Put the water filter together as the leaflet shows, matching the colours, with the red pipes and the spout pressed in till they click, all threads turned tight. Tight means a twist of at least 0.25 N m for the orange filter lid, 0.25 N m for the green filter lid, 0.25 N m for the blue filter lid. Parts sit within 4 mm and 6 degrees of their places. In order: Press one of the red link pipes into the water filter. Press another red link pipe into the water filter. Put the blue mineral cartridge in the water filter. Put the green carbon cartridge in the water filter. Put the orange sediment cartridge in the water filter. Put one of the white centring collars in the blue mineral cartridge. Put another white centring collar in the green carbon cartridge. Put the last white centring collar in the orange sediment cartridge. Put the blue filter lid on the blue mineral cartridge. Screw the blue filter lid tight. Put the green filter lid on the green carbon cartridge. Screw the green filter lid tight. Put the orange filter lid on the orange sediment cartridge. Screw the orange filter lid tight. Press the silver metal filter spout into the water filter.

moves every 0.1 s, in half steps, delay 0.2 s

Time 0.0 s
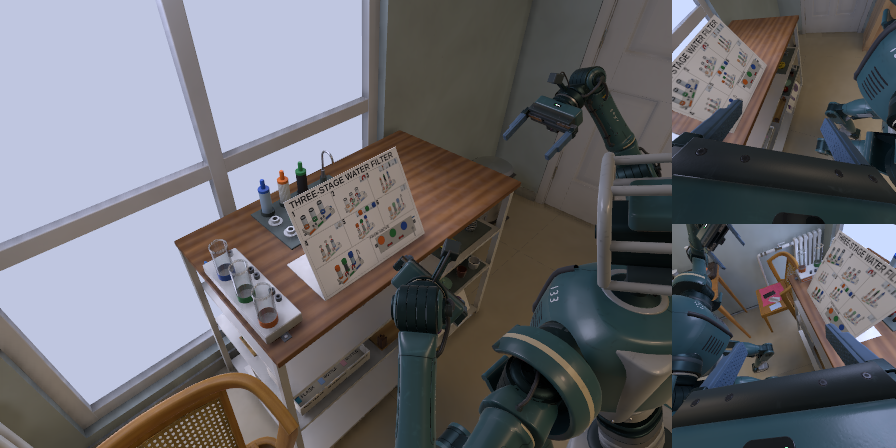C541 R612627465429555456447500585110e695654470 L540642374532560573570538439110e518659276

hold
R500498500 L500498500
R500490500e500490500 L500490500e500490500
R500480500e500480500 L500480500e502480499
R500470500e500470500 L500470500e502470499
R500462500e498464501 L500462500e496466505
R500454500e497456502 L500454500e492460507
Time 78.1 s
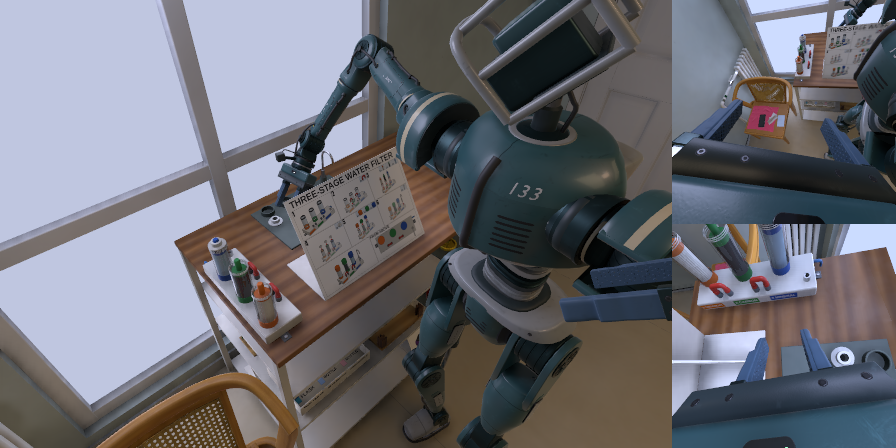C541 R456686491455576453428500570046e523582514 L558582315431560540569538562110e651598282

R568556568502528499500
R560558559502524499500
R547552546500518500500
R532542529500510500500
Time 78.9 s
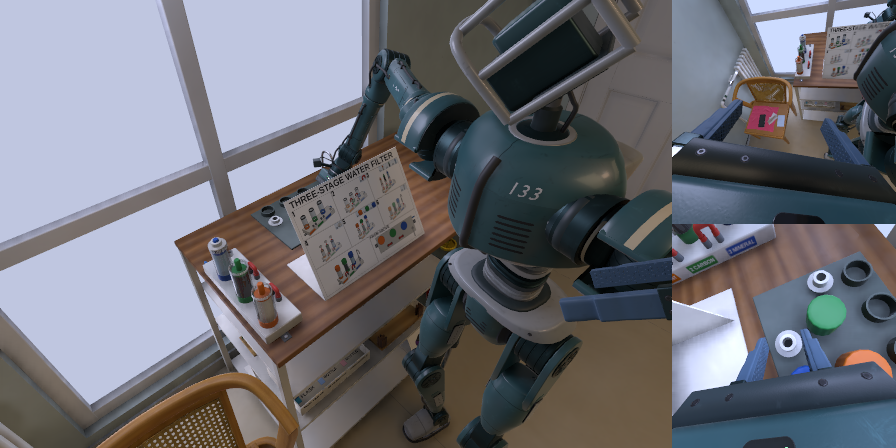C541 R476704511444576467449500586046e536593519 L558582315431560540569538562110e651598282

R496516498
R492532495
R490540495501500497500
R490540495
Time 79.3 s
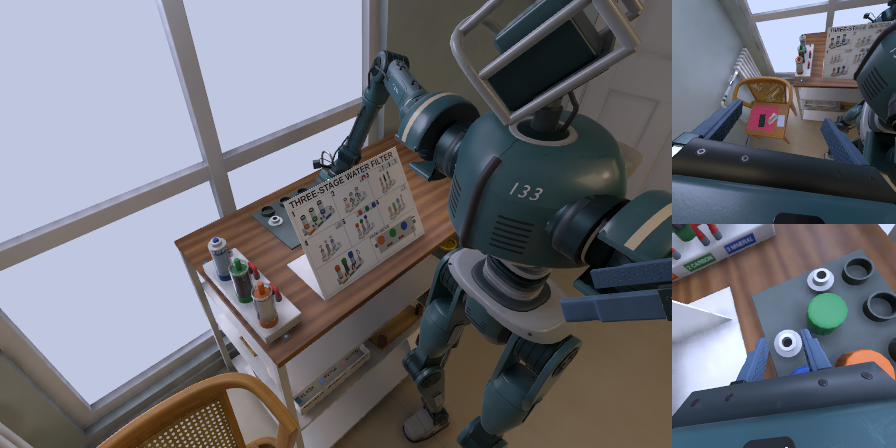C541 R476706511444576467449500586046e535594519 L558582315431560540569538562110e651598282

R491536494e462526493
R492528495e461518491
R496516498e474510493
Re492504498
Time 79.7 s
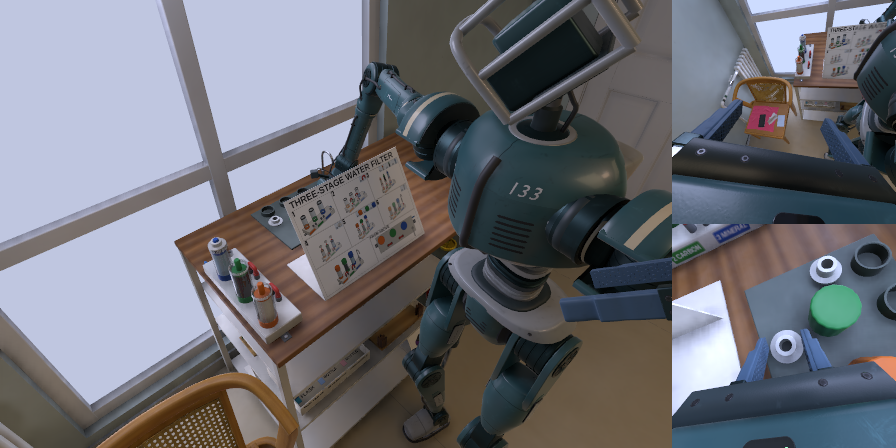C541 R474714509445577467449501586046e529600518 L558582315431560540569538562110e651598282

R501500502
R500500500500500500474
hold
hold
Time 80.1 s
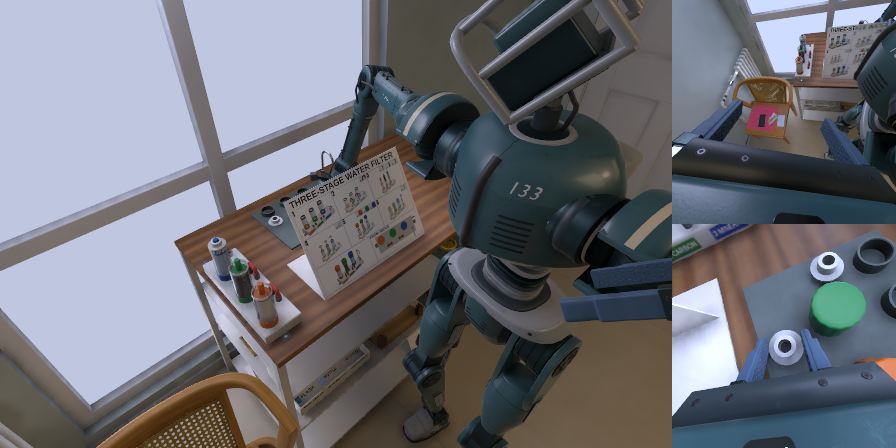C541 R473715509445577467449500586045e525601517 L558582315431560540569538562110e651598282

hold
hold
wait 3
R500492500
R500482500
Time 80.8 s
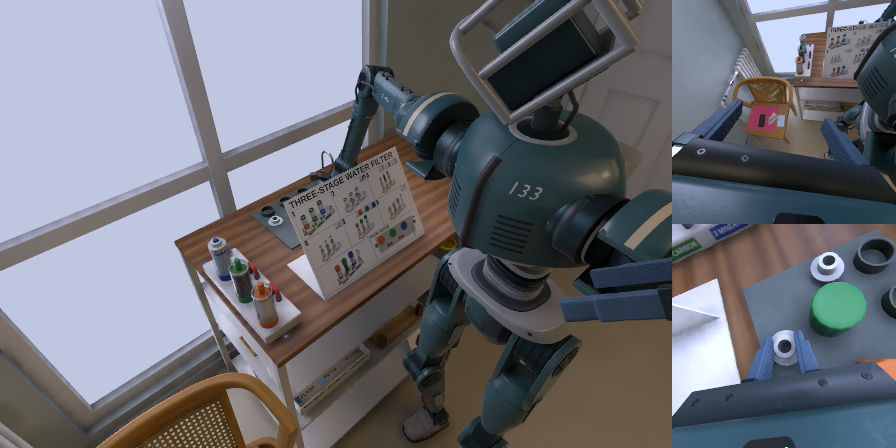C541 R473715509445577467449500586028e525601517 L558582315431560540569538562110e651598282

R501468502
R497458499
R481444496500496500500
R461434487500490500500
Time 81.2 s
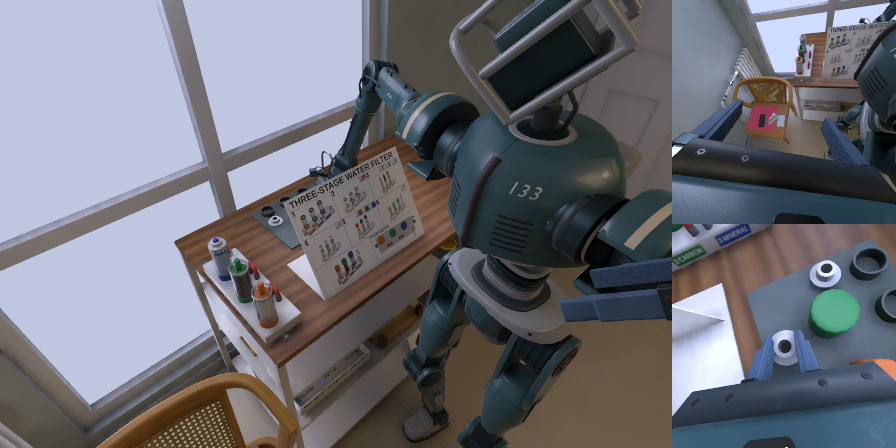C541 R473710509445577467449500586028e528598518 L558582315431560540569538562110e651598282

R447426476500484500500
R441426466498480501500
R439426455498478501500
R441430447498478501500
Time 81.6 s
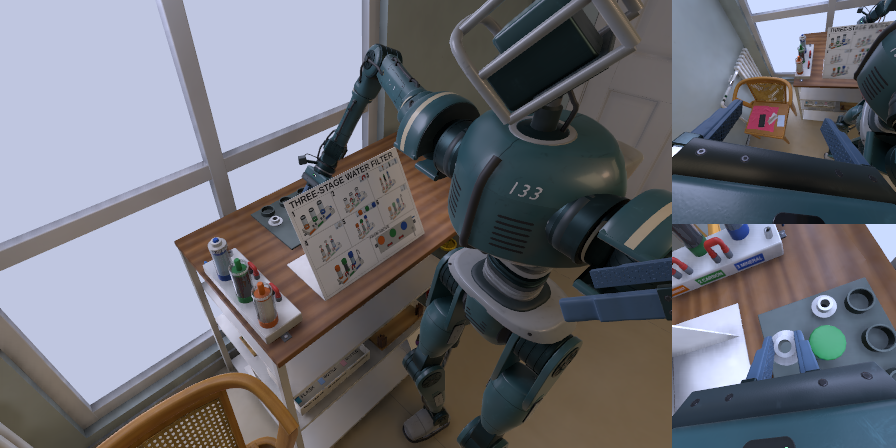C541 R465696506449577463442500582028e529589517 L558582315431560540569538562110e651598282

R440436438498478501500
R442440433500478500500
R444446429500478500500
R445448423498478501500
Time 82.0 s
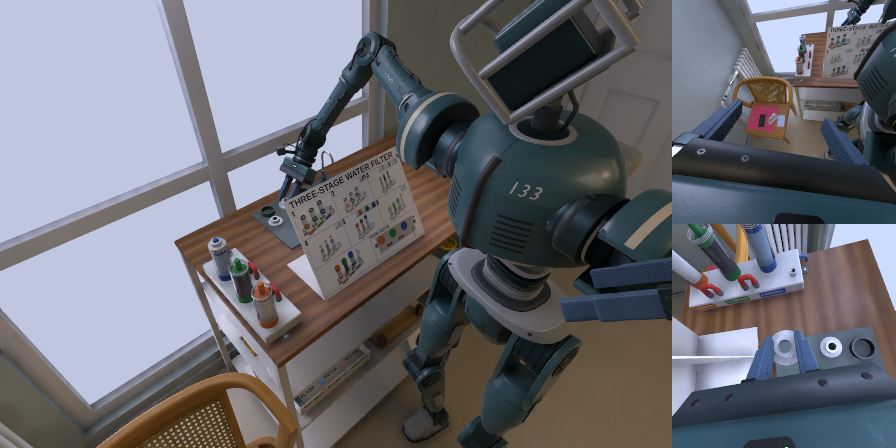C541 R453683494455577455430501571028e524581514 L558582315431560540569538562110e651598282

R448454417498478501500
R452460415498478501500
R456464410500478500500
R459470408501478502500
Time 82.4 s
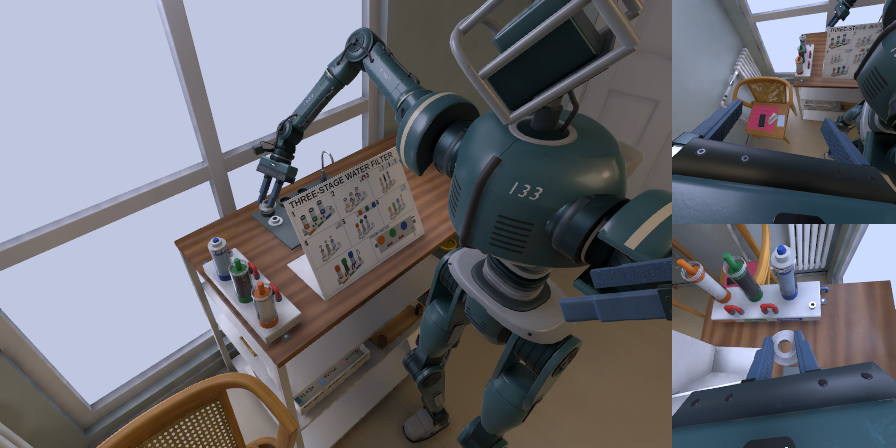C541 R442673478463577448419501559028e518578510 L558582315431560540569538562110e651598282

R467478402498478501500e458510479
R473484399498478501500
R485496401498478501500
R497506408498480501500
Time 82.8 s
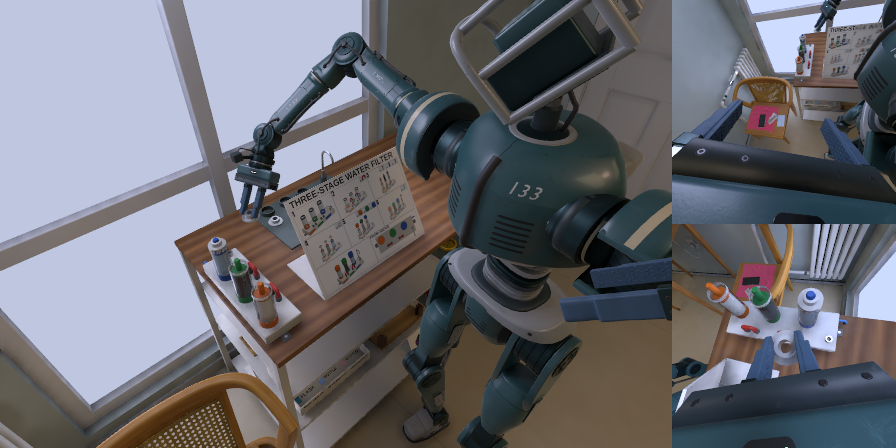C541 R434667458472577443411501546028e509579506 L558582315431560540569538562110e651598282

R507514428498488501500
R511516450498494501500
R510510475
hold
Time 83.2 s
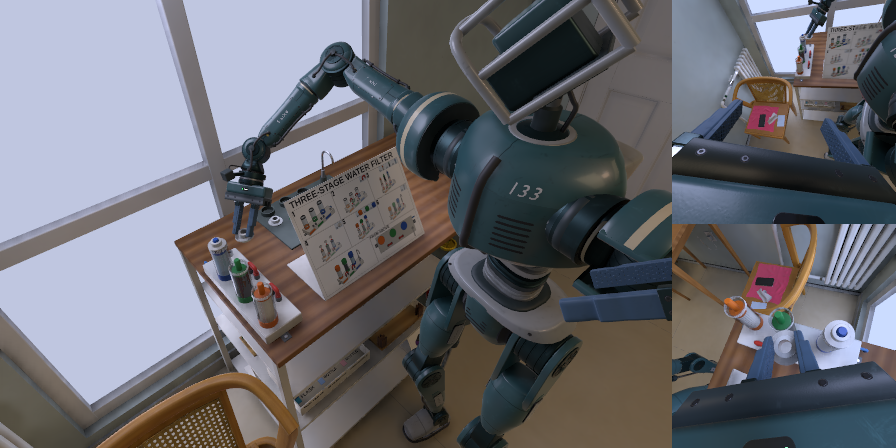C541 R434669442478577440406501535028e501583502 L558582315431560540569538562110e651598282

R500500500
hold
hold
R492500484
R483500466
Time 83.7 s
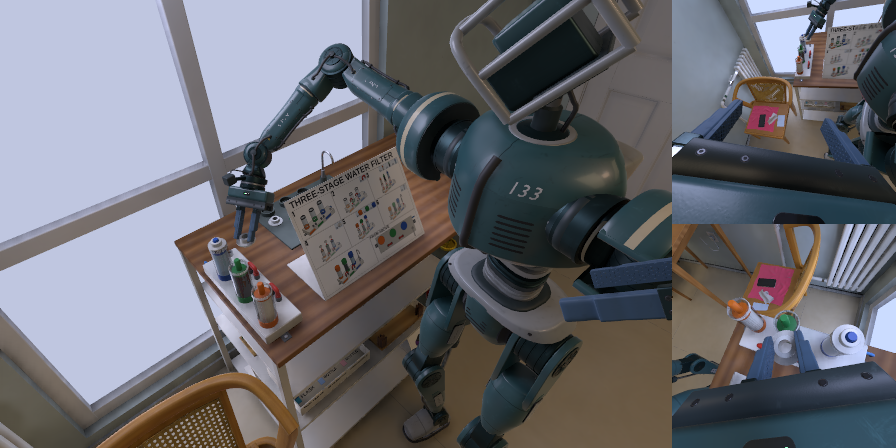C541 R435670440478576439406501535028e501584502 L558582315431560540569538562110e651598282

R479502454
R479502454
R481502462501498502500
R488504472
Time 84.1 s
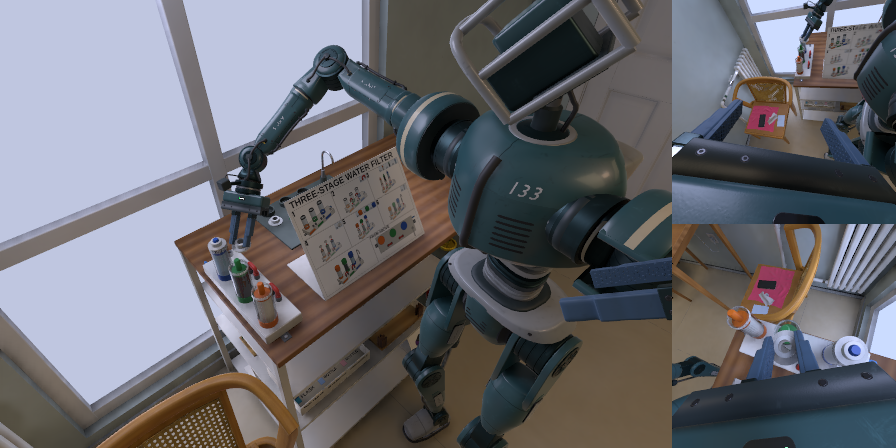C541 R432670434479577439406501535028e496584498 L558582315431560540569538562110e651598282

R493512485500500500500
R498520497
R500526500
R501528502
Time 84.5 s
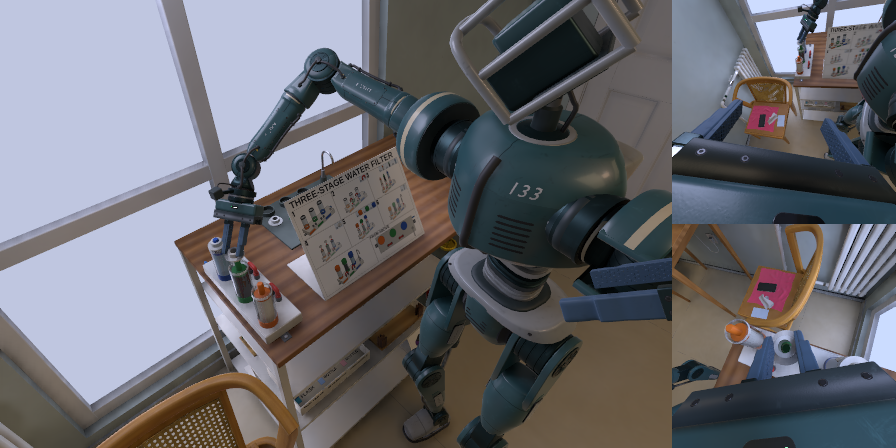C541 R429672428479577440406501534028e492584493 L558582315431560540569538562110e651598282

R500526500
R500522500
R500518500
R500514500
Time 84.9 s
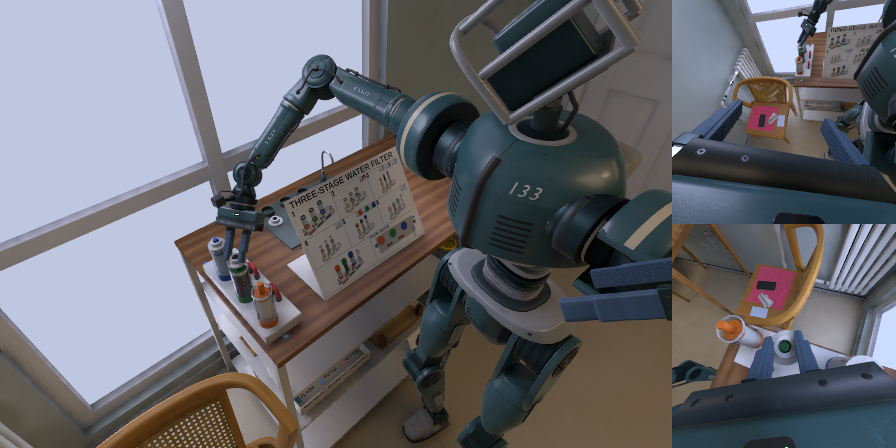C541 R429677428479577440406501534028e490588492 L558582315431560540569538562110e651598282

R500508500
hold
hold
R499500503500500500518
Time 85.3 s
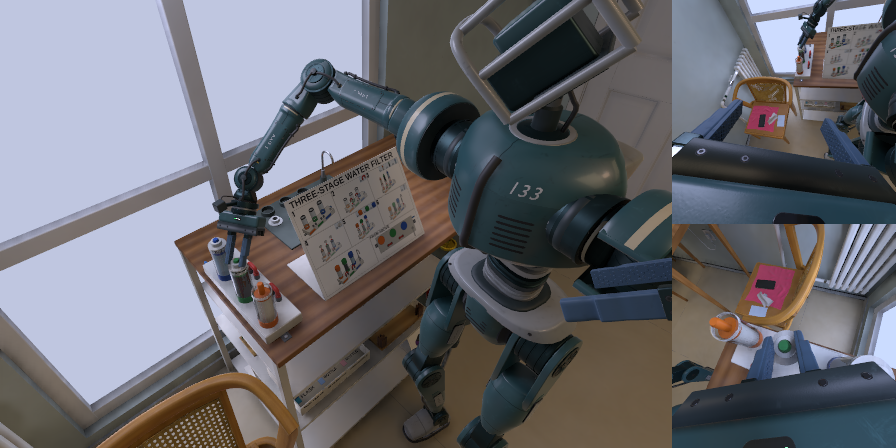C541 R429680428479577440406501534028e489589492 L558582315431560540569538562110e651598282

hold
hold
hold
hold
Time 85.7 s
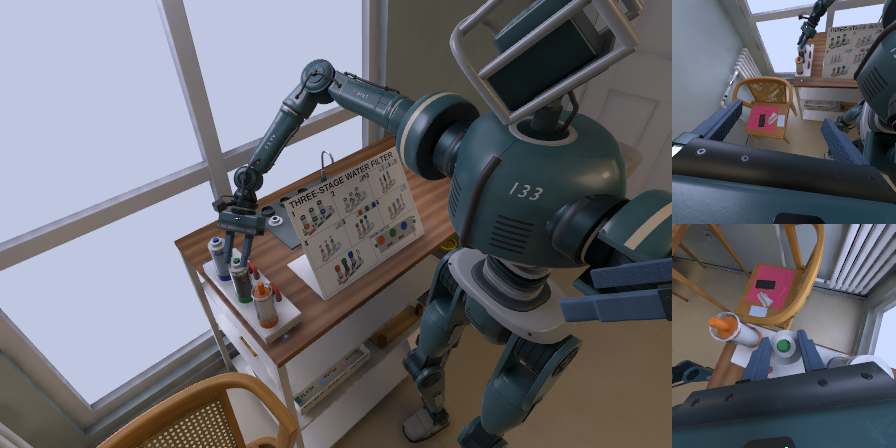C541 R429680428479577440406501534042e489590492 L558582315431560540569538562110e651598282

R503492501
R502484503
R503472508
R503464512
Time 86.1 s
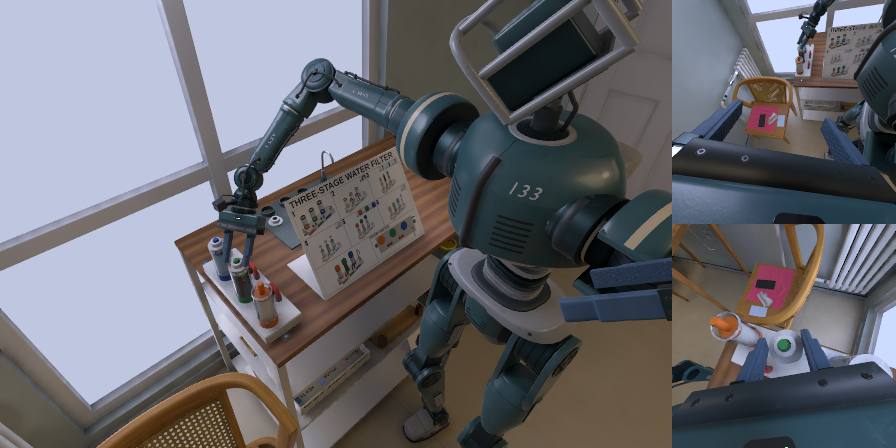C541 R429679428479577440406501534046e490589492 L558582315431560540569538562110e651598282

R504444521500504500500
R507428534500510500500e540448522
R509430556500516500500e547440523
R509444579500520500500e556446526
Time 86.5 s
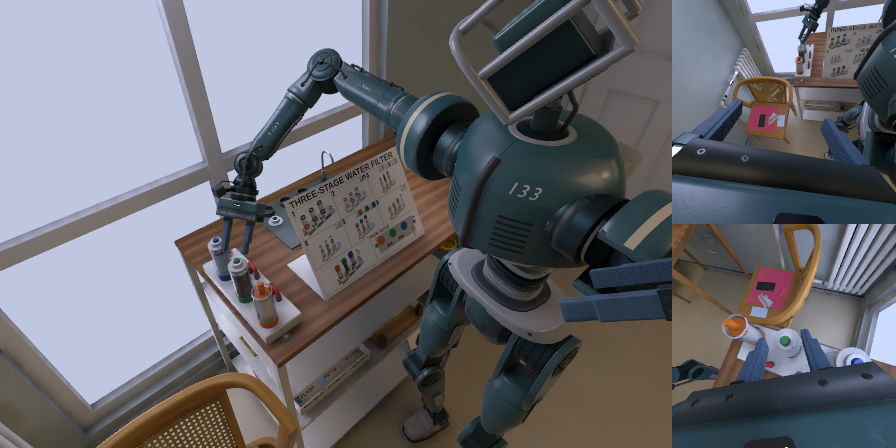C541 R430669432477577440407501536046e494585495 L558582315431560540569538562110e651598282

R511470597500520500500e558468532
R515496606500520500500
R514518609500522500500
R514532609502522499500
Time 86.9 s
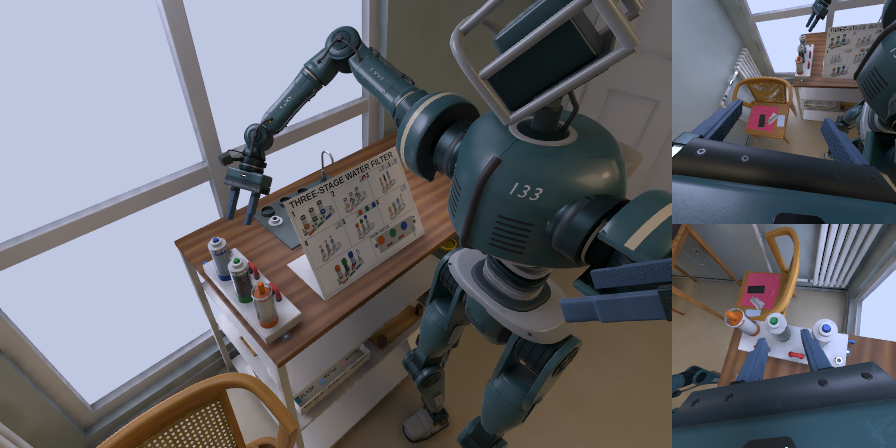C541 R432660449469576443412501548046e505574501 L558582315431560540569538562110e651598282

R513542605502522499500
R514550602502522499500
R514556598500522500500
R514562598500522500500
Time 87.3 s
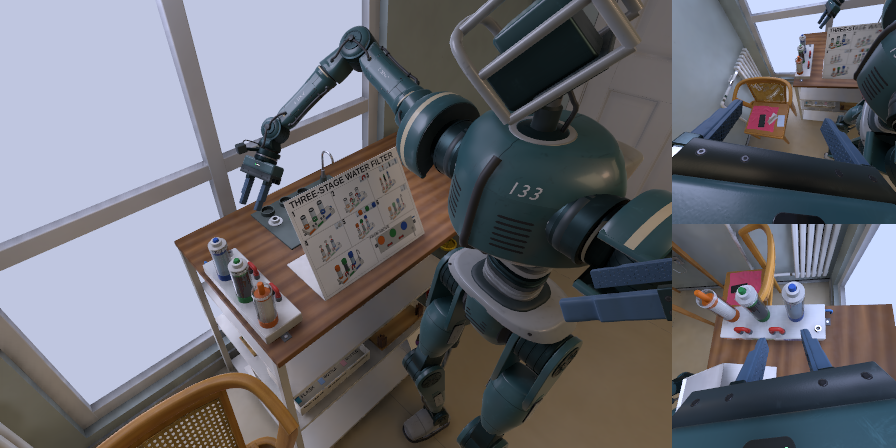C541 R435667471461577449421501562046e514576508 L558582315431560540569538562110e651598282

R512564594502522499500
R513568593502522499500
R513570589500522500500
R513574586500522500500
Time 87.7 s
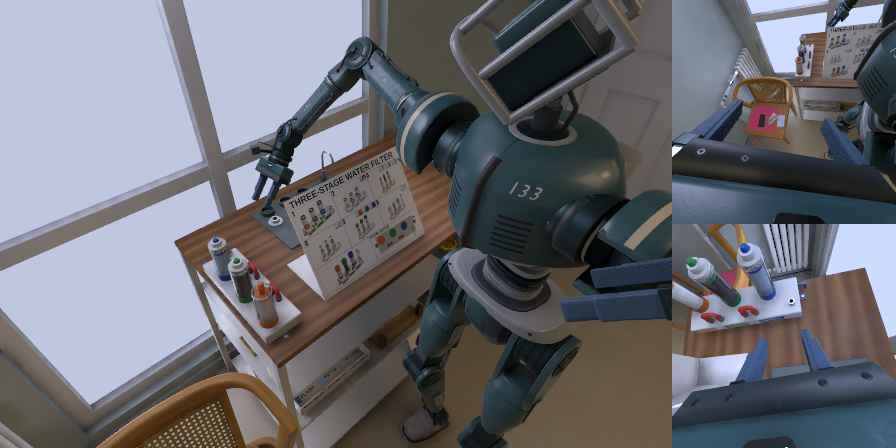C541 R438680491454577456432501573046e517583512 L558582315431560540569538562110e651598282

R512576580502522499500
R510576576503522501500
R508564559503516501500
R505548539500508500500
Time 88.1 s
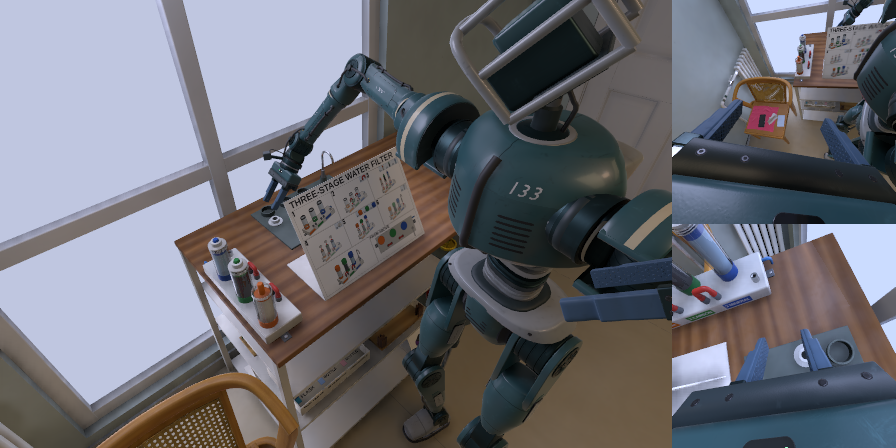C541 R441695508448577464444501583046e516594513 L558582315431560540569538562110e651598282

R503528520500504500500
hold
R501500502
hold
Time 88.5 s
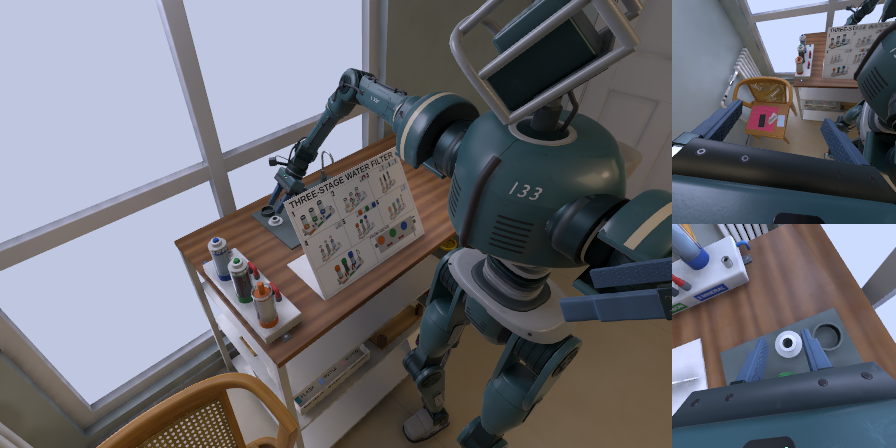C541 R442704515445577467449501586046e513602512 L558582315431560540569538562110e651598282

hold
hold
R496516498
R492534495
R491542494
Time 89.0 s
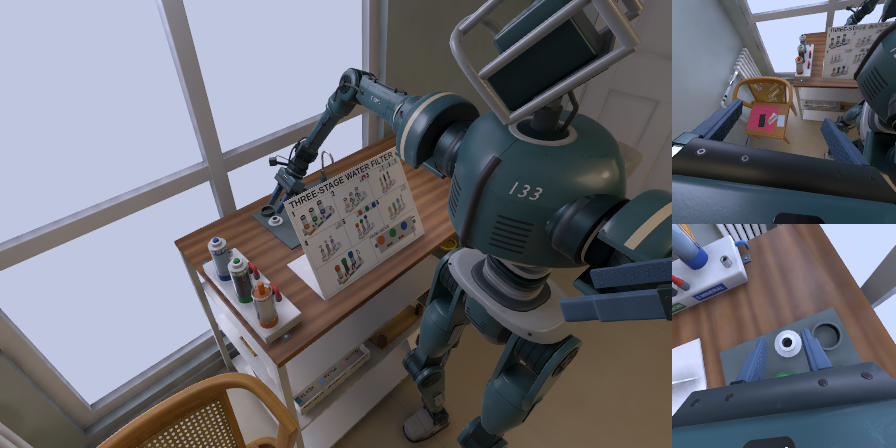C541 R442704515445577467449500586046e513602512 L558582315431560540569538562110e651598282

R490540495
R491536494
R494530494
R496516498
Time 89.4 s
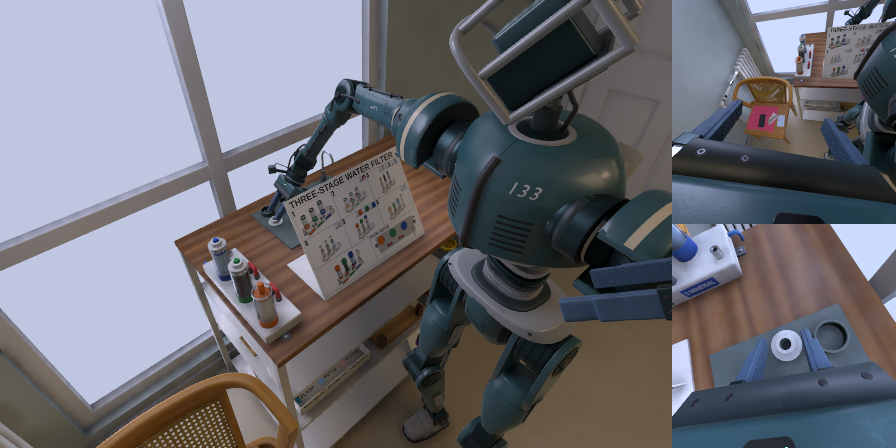C541 R440712514445577467449501586046e509608510 L558582315431560540569538562110e651598282

hold
hold
R500500500500500500474
hold
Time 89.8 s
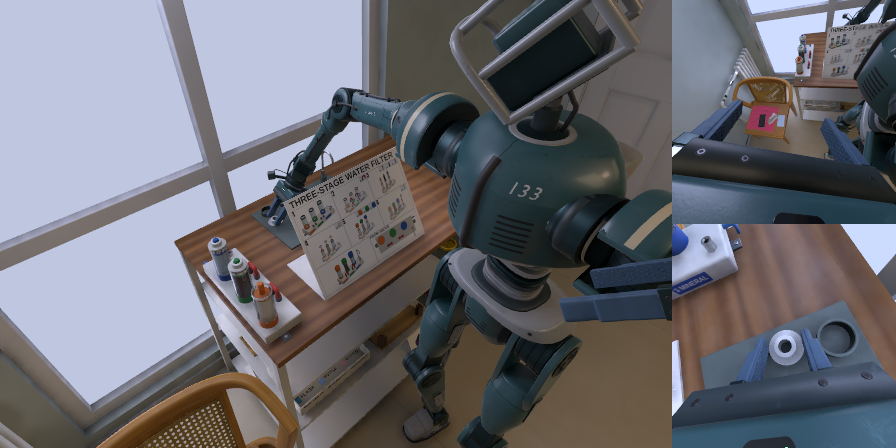C541 R439715514445577467449500586046e507612508 L558582315431560540569538562110e651598282

hold
hold
hold
hold
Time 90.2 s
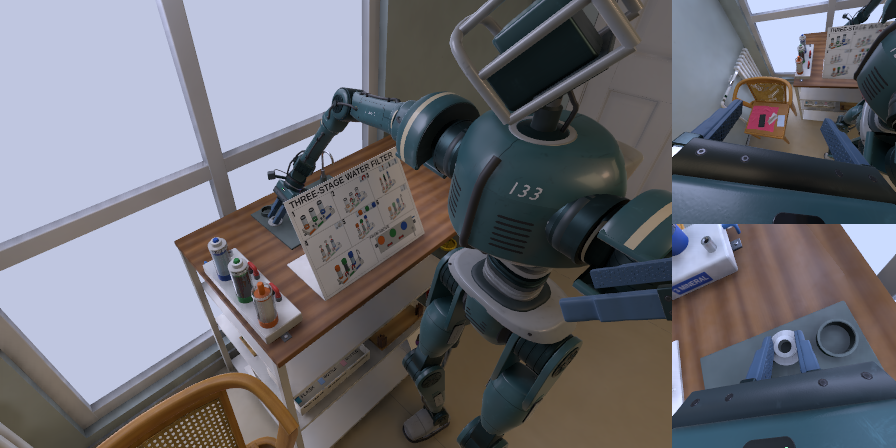C541 R439715514445577467449500586029e507612508 L558582315431560540569538562110e651598282

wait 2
R500492500
R500482500
R500468500
R495458496
R476450477500498500500
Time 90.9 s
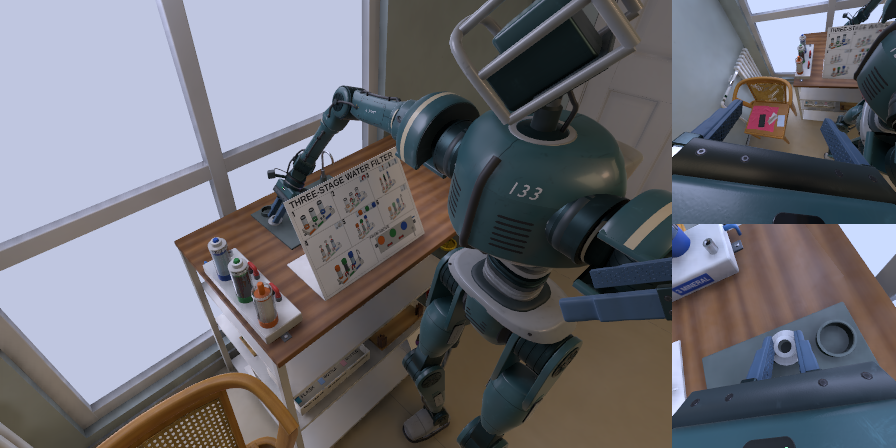C541 R439714514445577467449500586029e508611509 L558582315431560540569538562110e651598282

R456446452500494500500
R452436434500488500500
R458428425500484500500
R466424420500482500500
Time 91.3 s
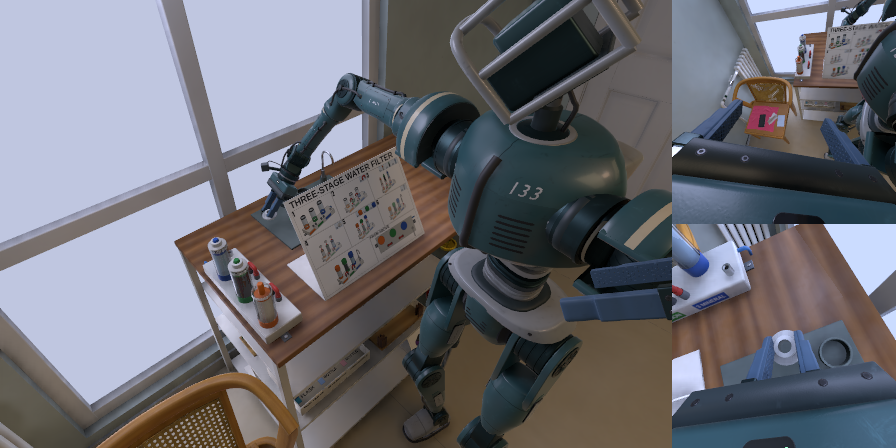C541 R434704509446577466448500585029e511604511 L558582315431560540569538562110e651598282

R476428416499482498500
R482428415499482498500
R486428410500480500500
R492432408500480500500
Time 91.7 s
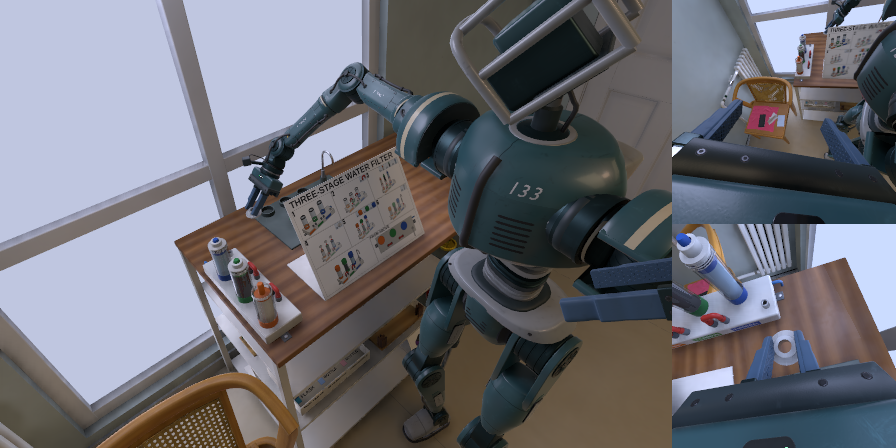C541 R427689492450577460438500578029e513599512 L558582315431560540569538562110e651598282

R496432406500478500500
R502436405500478500500
R509440400498478501500
R516448398498478501500
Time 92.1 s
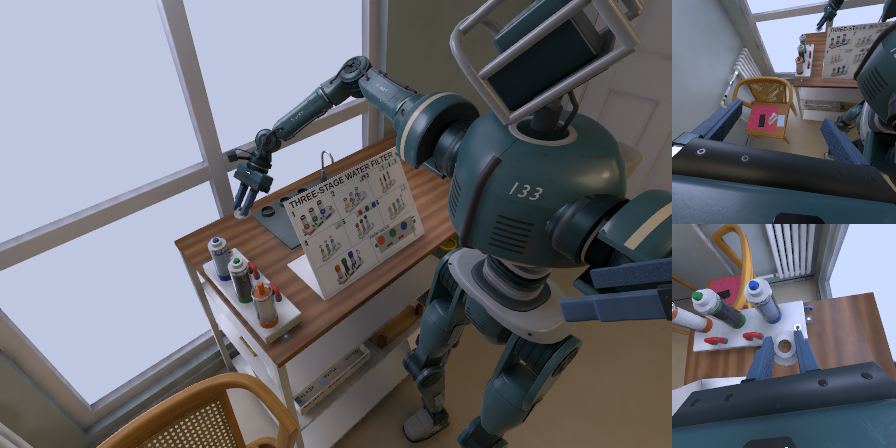C541 R425674473457577453427500568029e513595512 L558582315431560540569538562110e651598282

R522454395499476498500
R530462394499474498500
R539474396500476500500
R548490395500476500500
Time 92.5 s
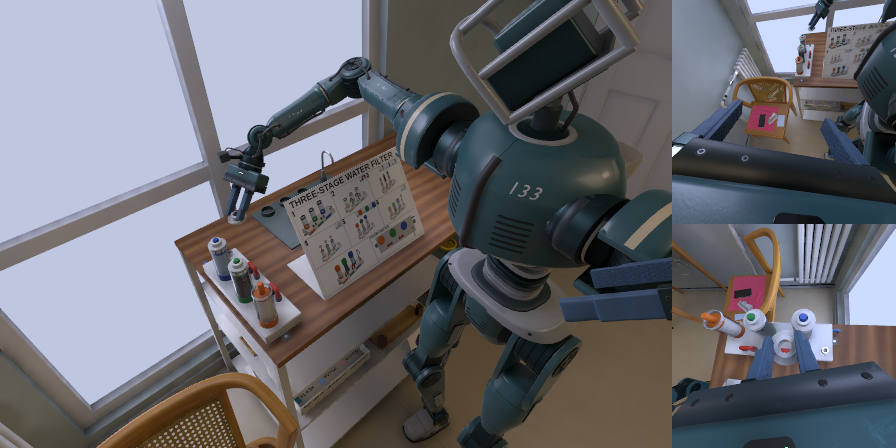C541 R428662451465577447417501556029e512596511 L558582315431560540569538562110e651598282

R555506400500476500500
R562526414500480500500
R563544430498484501500
R551550454
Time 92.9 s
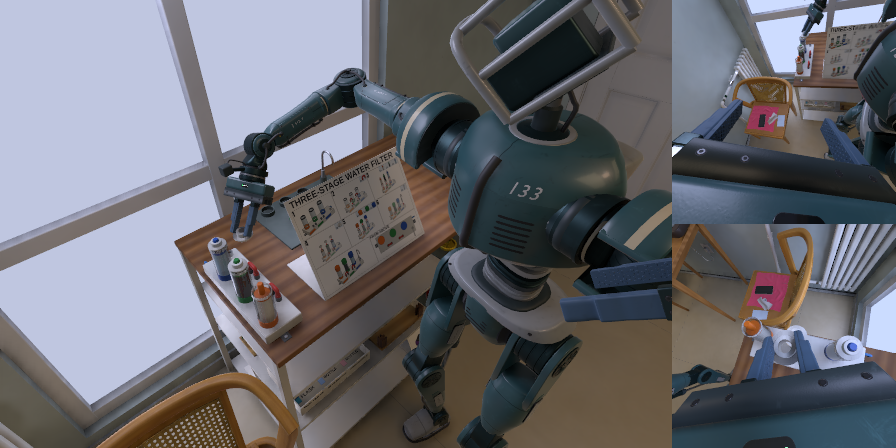C541 R437659430475577441408500540029e508602509 L558582315431560540569538562110e651598282

R536546475
R520528490
R508512497
hold
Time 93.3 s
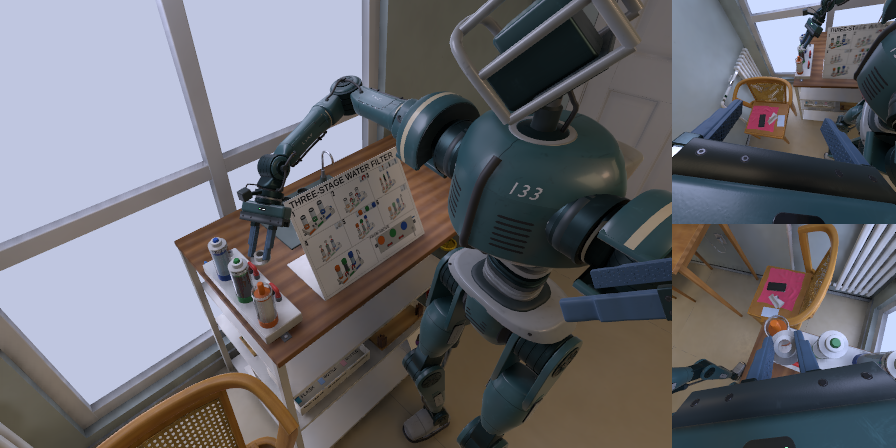C541 R448668419478576439406500534029e506606508 L558582315431560540569538562110e651598282

hold
R496500482
R493500462
R491502451
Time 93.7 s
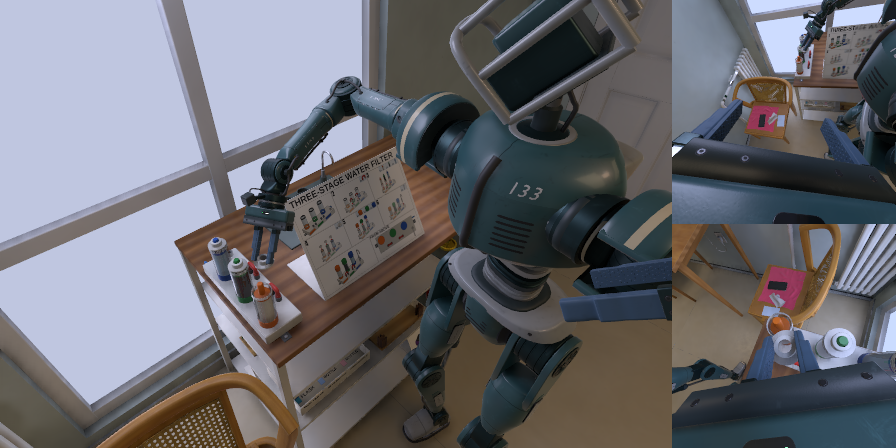C541 R449670418479577439406500534029e506606508 L558582315431560540569538562110e651598282

R492502453
R495502461
R496504472e485520483
R498512485499500498500e488506489
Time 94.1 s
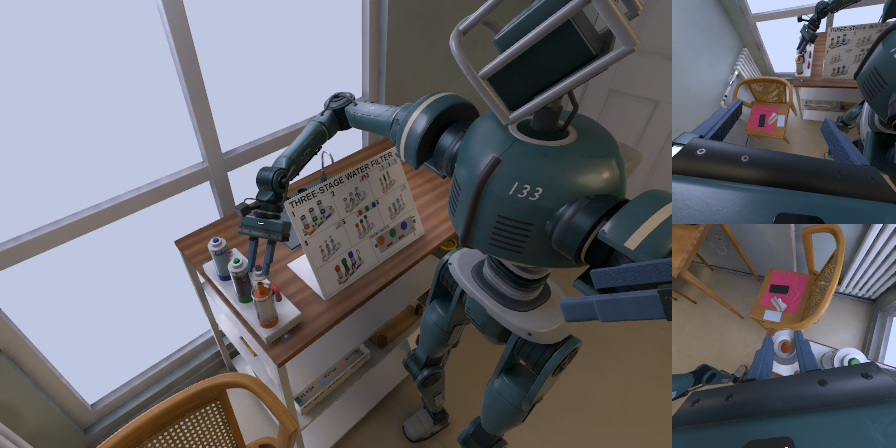C541 R447670408479576439406500533029e502614504 L558582315431560540569538562110e651598282

R500520496e493504493
R500526500e501512497
R500530500e501512497
R500528500e500512496
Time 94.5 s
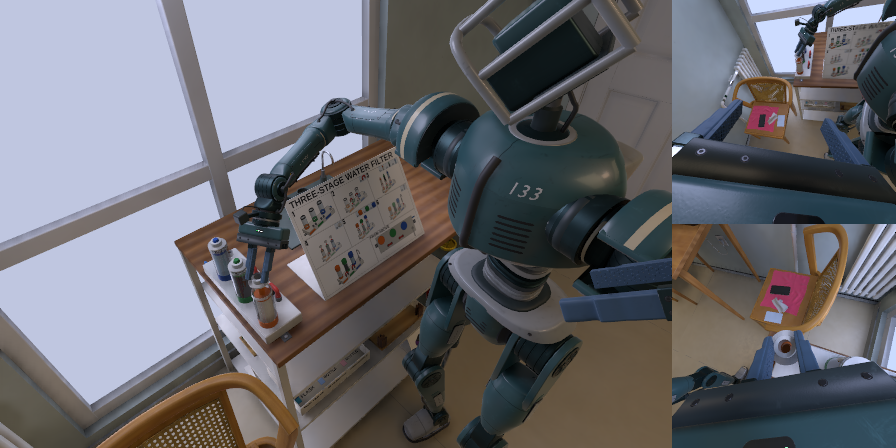C541 R447673406479576439406501533029e499617501 L558582315431560540569538562110e651598282

R500522500e502510499
R500518500e499504498
R500514500e499504498
hold
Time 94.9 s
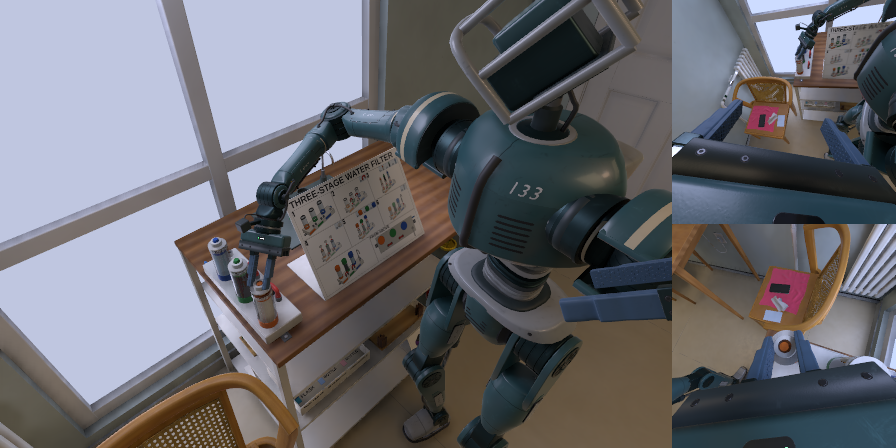C541 R447679406479576439406501533029e499620501 L558582315431560540569538562110e651598282

hold
hold
R498500501500500500517
hold
R500500500
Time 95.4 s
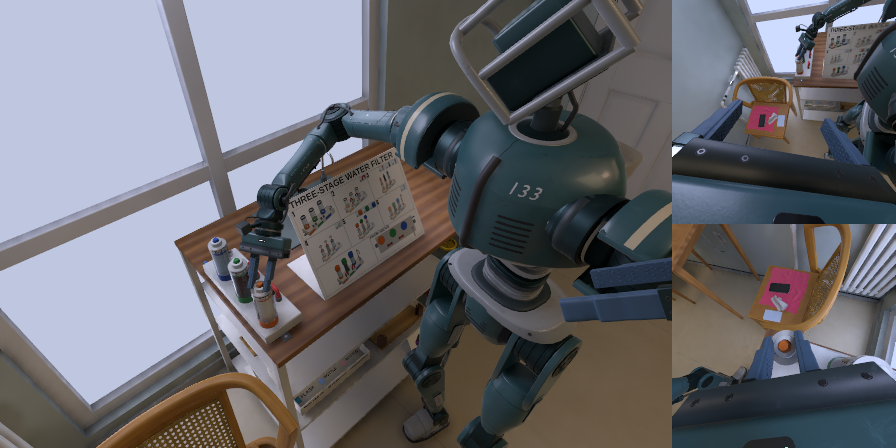C541 R447680406479576439406501533029e499621500 L558582315431560540569538562110e651598282

hold
hold
R502492503
R501482506
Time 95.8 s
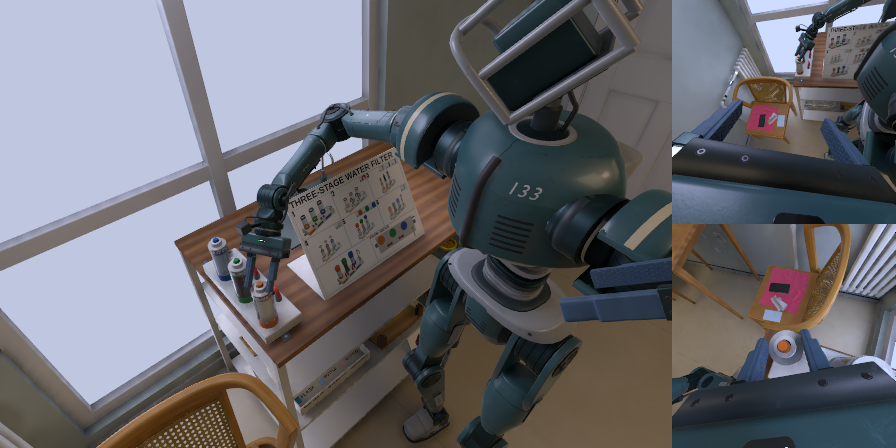C541 R447680406479576439406501533046e499621500 L558582315431560540569538562110e651598282

R503472508
R500466512
R481456531504496500500
R462450549508492497500
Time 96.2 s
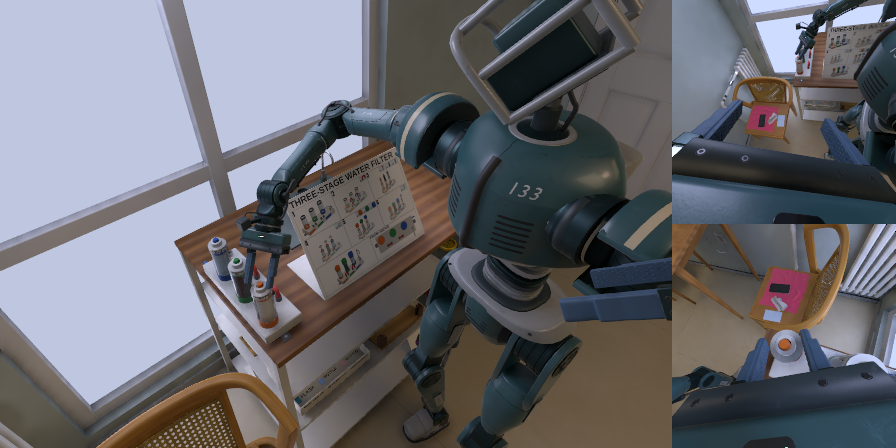C541 R447677407479576439406501534046e500618502 L558582315431560540569538562110e651598282

R455448571510486496500
R460450586514480496531
R471456601517478497500
R484464607517480497500
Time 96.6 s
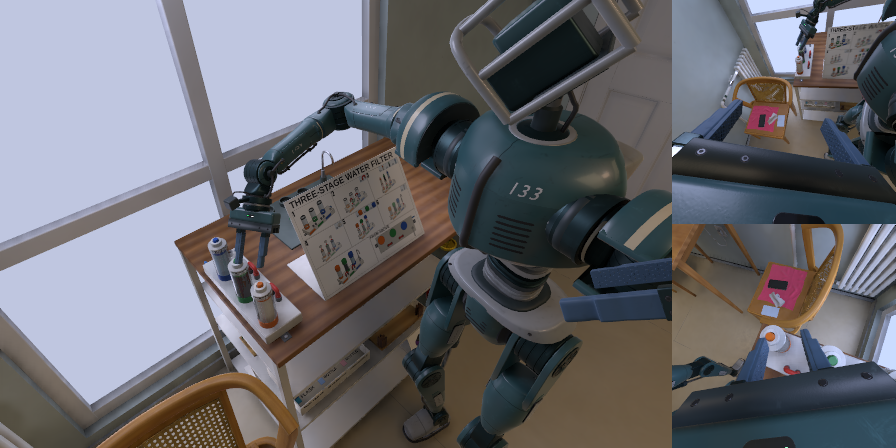C541 R441667417484579442404501528046e501613504 L558582315431560540569538562110e651598282

R495474614517480497500
R505482614515480498500
R513492619516478499500
R520498619518478498500
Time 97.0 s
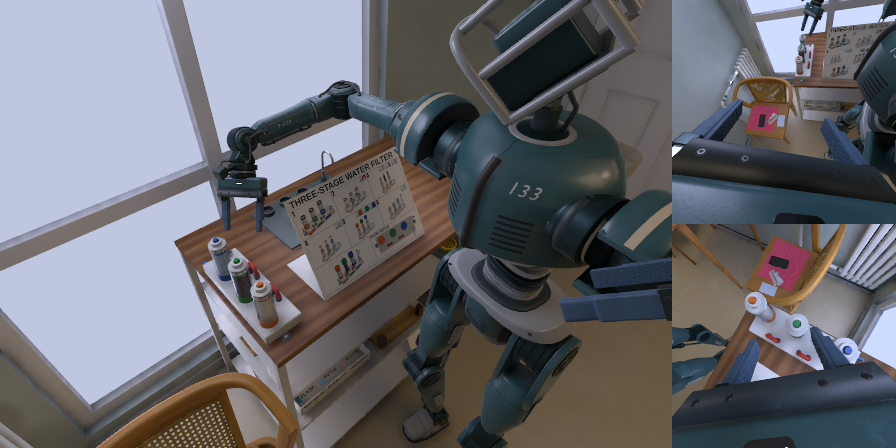C541 R437659439494586450401501514076e504607507 L558582315431560540569538562110e651598282

R527506615518478498500
R533510614517480501500
R539516612517480501500
R544520609517480501500
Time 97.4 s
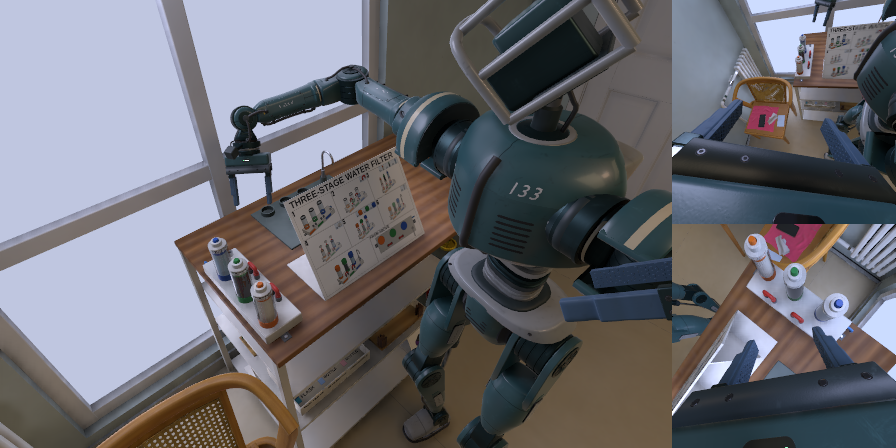C541 R441658463502591460400501498077e510598511 L558582315431560540569538562110e651598282

R550526606517478501500
R555530603518478503500
R559536598517478504500
R562540591517480504500
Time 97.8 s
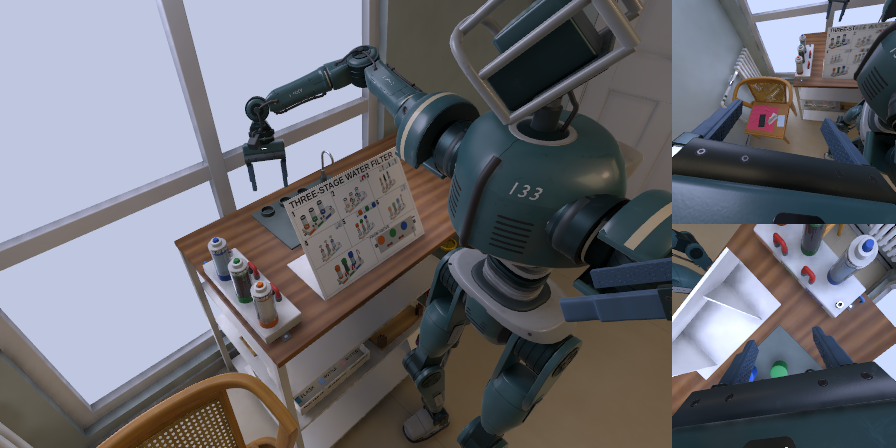C541 R450662486506596471401501483077e518587513 L558582315431560540569538562110e651598282

R566546586517480504500
R569550580517480504500e534480505
R572556570516480507500
R574560562516478507500
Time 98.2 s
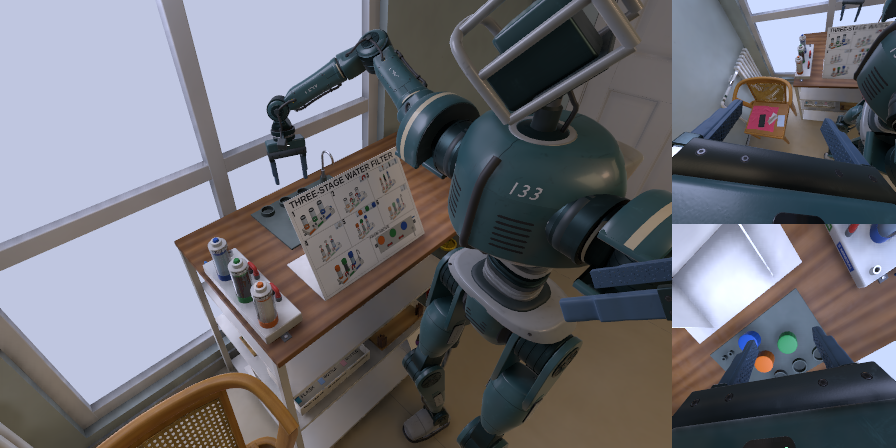C541 R463671506507599484405501469077e525579514 L558582315431560540569538562110e651598282

R577564551516480507500
R575564541513482506500
R563554525509488504500
R543538513504494502500
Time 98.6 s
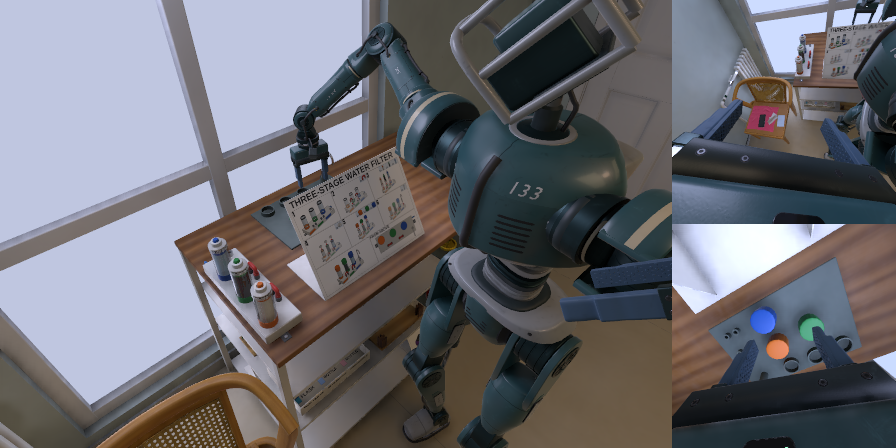C541 R478683520503600496411501455077e531576514 L558582315431560540569538562110e651598282

R522522505
R507508500
hold
hold
